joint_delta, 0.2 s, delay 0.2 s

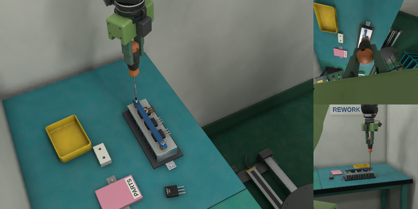R joints 5 29 106 0 45 -160, 788 -57 226, 0 0 -100, -41 -91 0, 31. Torso joints 599. Base. Camera 625 533 769, 12 -64 -76, -99 -17 -1

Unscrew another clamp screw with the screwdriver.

R501491491477515576469 B500500500
